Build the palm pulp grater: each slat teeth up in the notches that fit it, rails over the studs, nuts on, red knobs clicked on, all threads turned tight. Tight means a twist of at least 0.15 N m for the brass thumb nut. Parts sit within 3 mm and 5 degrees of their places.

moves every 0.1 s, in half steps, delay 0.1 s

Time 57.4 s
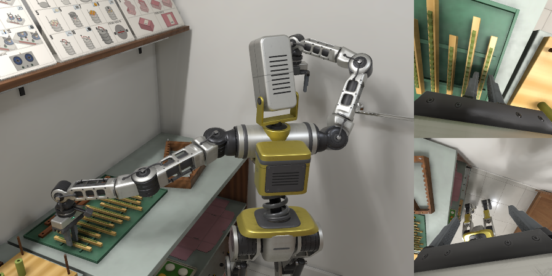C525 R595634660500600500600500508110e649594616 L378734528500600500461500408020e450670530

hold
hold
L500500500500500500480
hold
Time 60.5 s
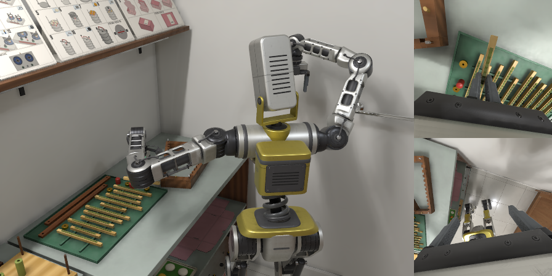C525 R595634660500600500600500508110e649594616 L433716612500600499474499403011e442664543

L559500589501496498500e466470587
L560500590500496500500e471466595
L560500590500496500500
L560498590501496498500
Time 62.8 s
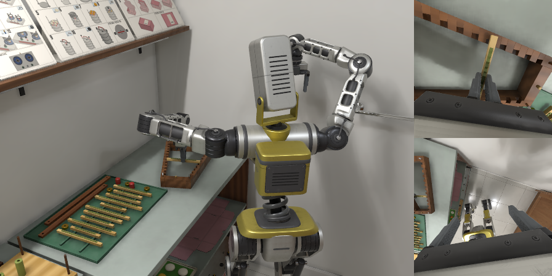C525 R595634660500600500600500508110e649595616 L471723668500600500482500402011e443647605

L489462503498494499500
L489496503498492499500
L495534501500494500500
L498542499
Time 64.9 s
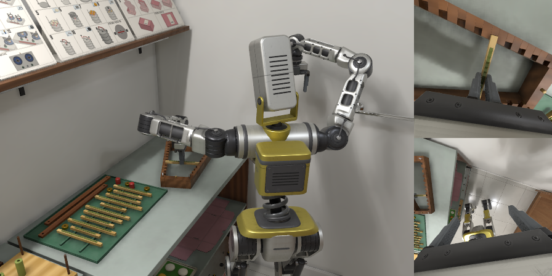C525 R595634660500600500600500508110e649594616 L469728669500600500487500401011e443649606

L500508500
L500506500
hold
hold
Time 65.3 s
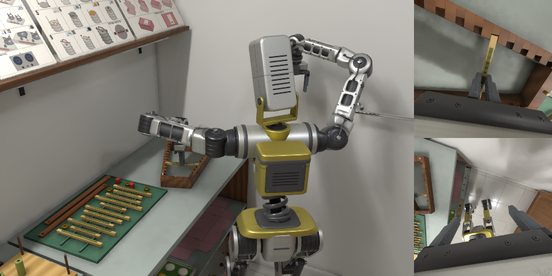C525 R595634660500600500600500508110e649594616 L469730669500600500487500401011e443649607

hold
hold
hold
L501502498
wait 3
L500502500500500500510
hold
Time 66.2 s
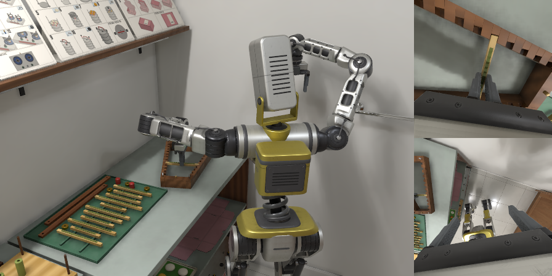C525 R595634660500600500600500508110e649594616 L469730669500600500486500401011e443649607

hold
hold
L500492500
L500482500
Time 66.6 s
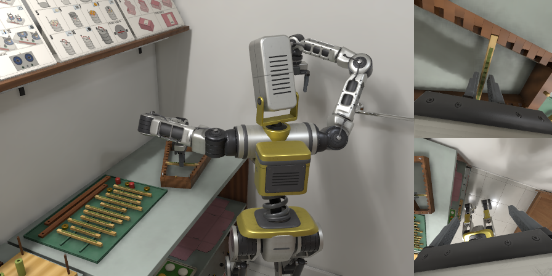C525 R595634660500600500600500508110e649594616 L469730669500600500486500401021e443649607

L496466495
L490448485
L477444465
L460454439500502500500
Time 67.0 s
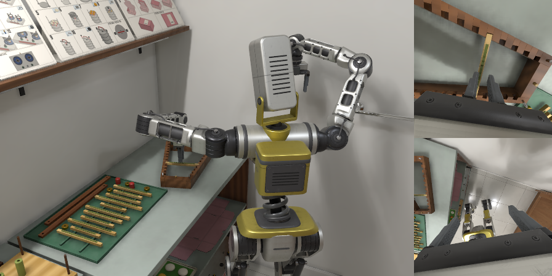C525 R595634660500600500600500508110e649594616 L467720665500600500486500401021e440647600

L446470419500504500500
L441486411498504499500
L441496411498504499500
L441500411500506500500
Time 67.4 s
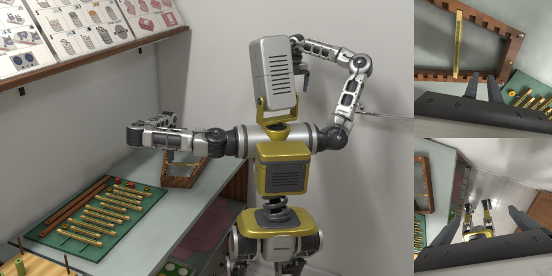C525 R595634660500600500600500508110e649594616 L456716649500600500484500401021e436650583

L441500408499506502500
L441500408497506501500
L441500411498506499500e520540405
L440500410500506500500e529544405
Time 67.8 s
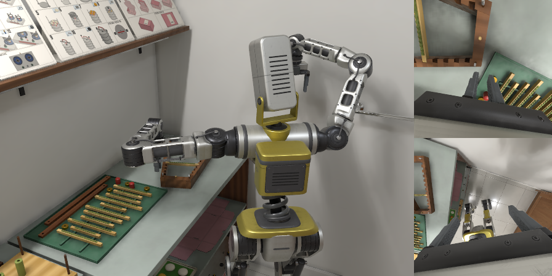C525 R595634660500600500600500508110e649594616 L442715626500600500479501402021e437660554

L441502408499506502500e534534413
L442502409499506502500e536526424
L441500411497506501500e538522429
L440500410497506501500e537514438
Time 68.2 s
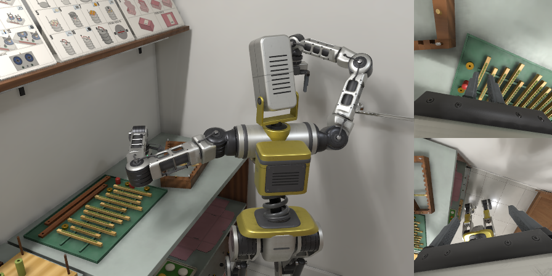C525 R595634660500600500600500508110e649594616 L429716606500600501474501403021e445667536

L440500410499506502500e537510445
L440500410500506500500e536508452
L442500409498506499500e531502460
L442502409497506501500e528498465
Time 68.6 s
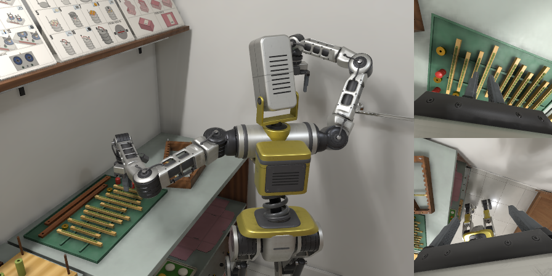C525 R595634660500600500600500508110e649594616 L417716589501600501470501405021e451669527

L441500411499506502500e524498472
L440500410500506500500e521496477
L440500410500506500500e514494485
L441500411499506502500
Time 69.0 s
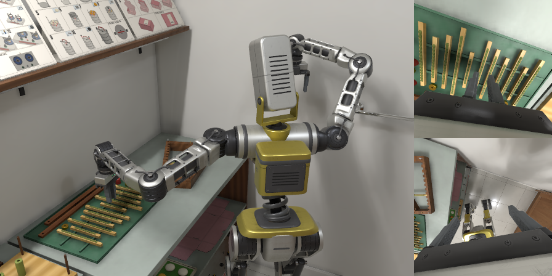C525 R595634660500600500600500508110e649594616 L402716566501600501465501406021e457668520

L441502411499506502500
L440504410
L440510413499504502500
L444520418
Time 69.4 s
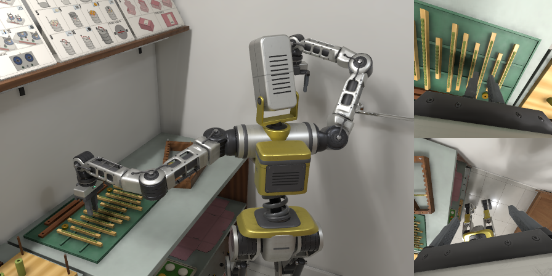C525 R595634660500600500600500508110e650594616 L391716549501600501463501407021e457666520

L454534433499504502500
L468546455
L482544475
L492532493
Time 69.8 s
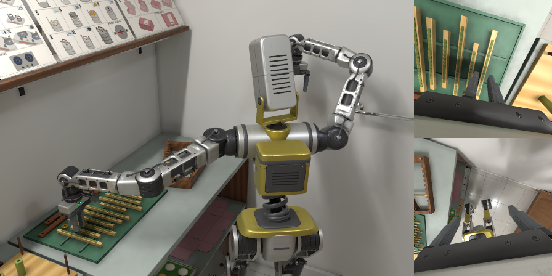C525 R595634660500600500600500508110e650594616 L383724536500600501461501408021e454666524

L498518499
L500508500
hold
L499500502
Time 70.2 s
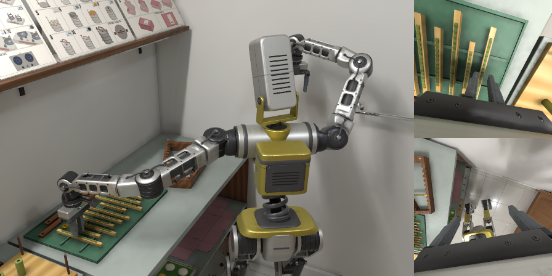C525 R595634660500600500600500508110e650594616 L382728535500600500461500408021e453668525

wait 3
L498506503
L496514507
L495524504
L497528501
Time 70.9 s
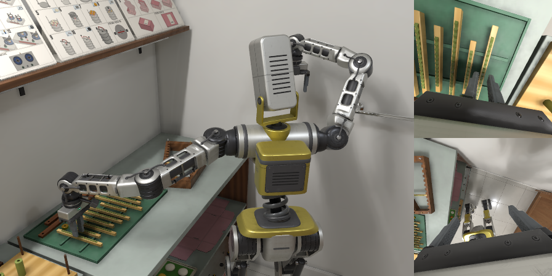C525 R595634660500600500600500508110e650594616 L382729536500600500461500408021e453668525

L500524500
L499516502
hold
L500502500
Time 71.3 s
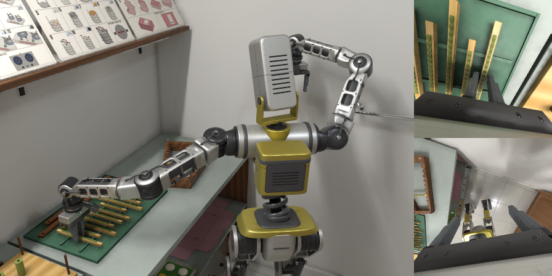C525 R595634660500600500600500508110e650594616 L381734536500600500461500408021e452671527

L503500499500500500479
hold
L500500500
hold
